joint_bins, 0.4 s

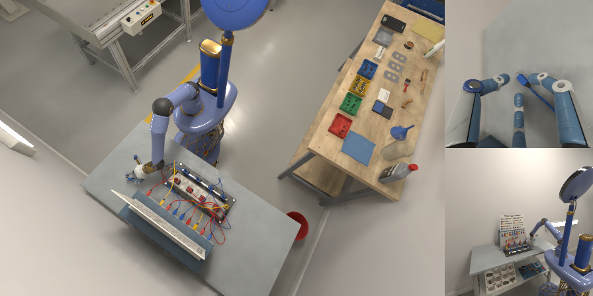R joints -11 48 4 100 92 -43 135, 648 -22 43, 51 -55 -67, -47 48 -75, 38, tips 0 -27 147, 23 14 147, -23 13 146. Torso joints 558. Base. Camera 665 532 1315, -35 -15 -92, -54 84 7

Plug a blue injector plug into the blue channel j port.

130 140 124 121 118 134 137 40 128 133 128 124 126 128 131 126 128 128 128 128 128
